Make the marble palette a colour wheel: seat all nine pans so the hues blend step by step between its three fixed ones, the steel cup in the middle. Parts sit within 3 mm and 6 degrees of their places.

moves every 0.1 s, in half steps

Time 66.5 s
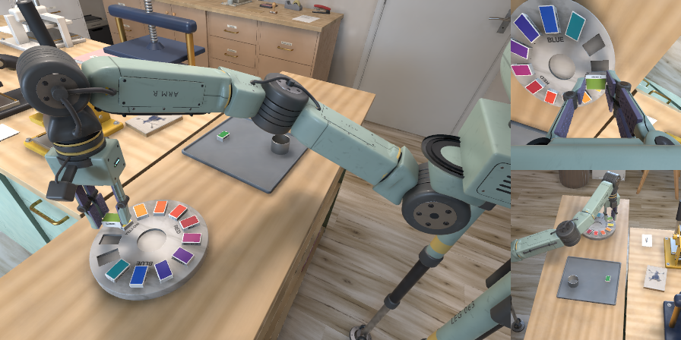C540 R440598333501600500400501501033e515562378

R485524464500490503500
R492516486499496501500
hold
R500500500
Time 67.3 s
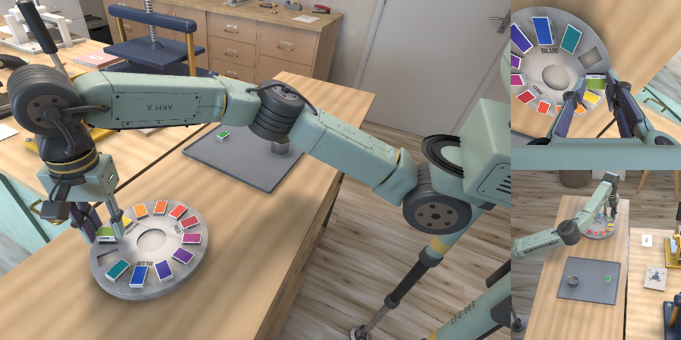C540 R439602330500600500400500498033e513564375

R500516500
R500516500
R500512500
R500510500
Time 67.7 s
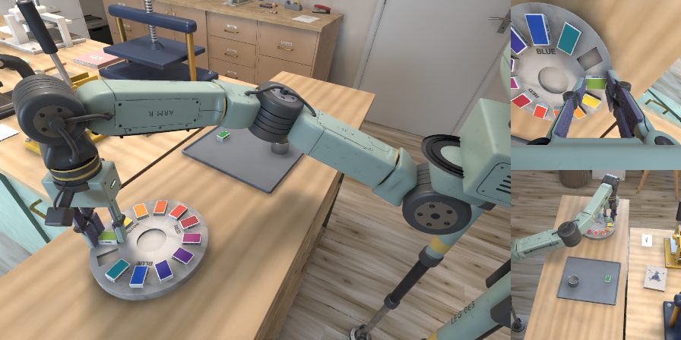C540 R439604330500600500400500498033e513565376

hold
hold
hold
R500500500500500500510
hold
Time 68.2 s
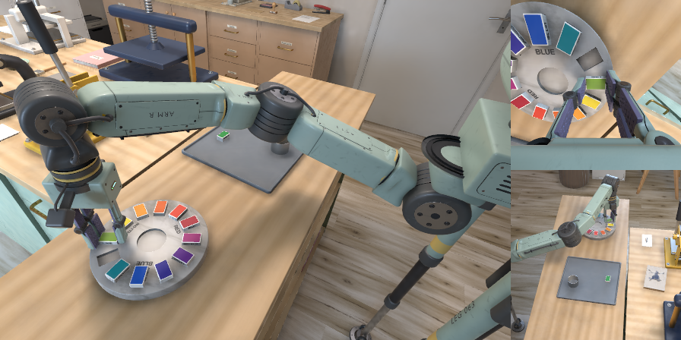C540 R439605330500600500400500498033e513566376

hold
hold
hold
hold
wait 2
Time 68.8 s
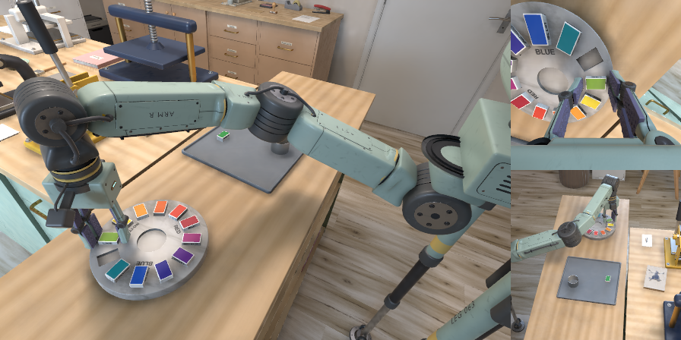C540 R439605330500600500400500498043e513566376

R500478500
R501460504500498500500
R512464527500492500500
R526480553500486500500
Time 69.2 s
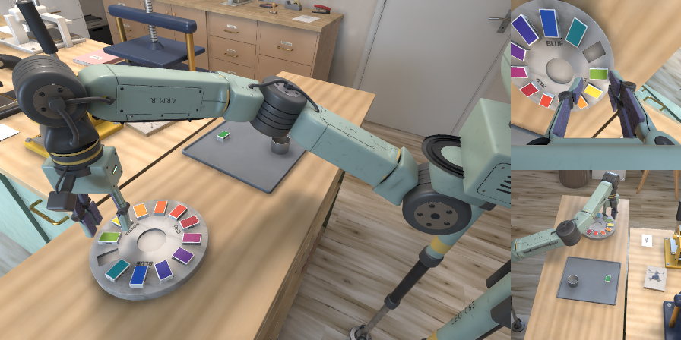C540 R440599332500600500400500495044e514563377

R536490577500480500500
R541496588500476500500
R545498595500474500500
R545500595499472499500
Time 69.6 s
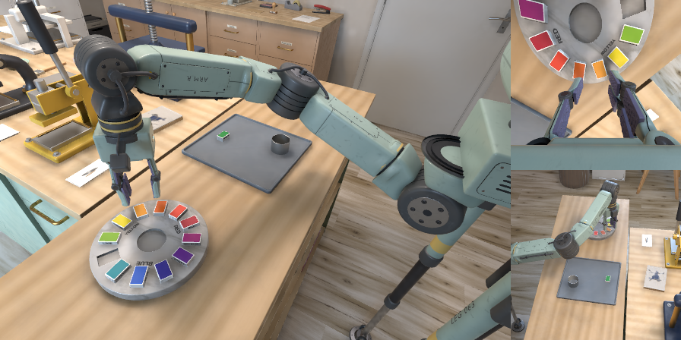C540 R449598350499600500402499478044e524562395

R545500595500470497500
R544500594501472499500
R544500594501472499500
R544500597500470497500e563494556
